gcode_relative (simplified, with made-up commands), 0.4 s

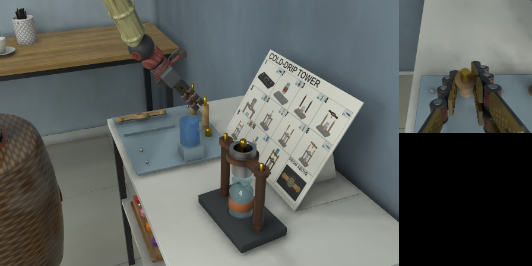R 734 250 59, 62 -9 -78, -14 -99 1, 19. Base. Camera 83 -908 664, 44 76 -48, 86 -51 -2

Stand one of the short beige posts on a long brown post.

G91 G1 X-2.1 Y-3.5 Z26.8 A0.0 B0.2 C-0.3 S9.9
